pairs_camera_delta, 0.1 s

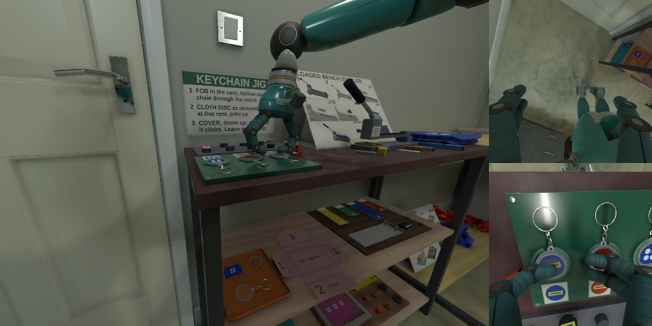R 62 -20 396, -11 97 22, -92 -2 -38, 38, tips 0 -27 126, 12 28 131, -12 28 131. L -359 -151 -109, 0 97 25, 70 -18 69, 126, tips 0 75 145, 12 -74 147, -12 -74 147. Base. Head -46 15. Camera 98, 0 -97 -25

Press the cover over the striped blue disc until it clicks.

R: position x=-1 y=+11 z=+1 rotation rx=-0.9 ry=-0.4 rz=+0.8 grip=+7 thumb thumb_x=+0 thumb_y=-7 thumb_z=+9 index index_x=+0 index_y=+0 index_z=+0 middle middle_x=+0 middle_y=+0 middle_z=+0 | L: position x=+0 y=-1 z=+1 rotation rx=-0.1 ry=+0.0 rz=+0.0 | base forward=+0 left=+0 turn_left=+0.0 | head pan=+0.2 tilt=+0.0
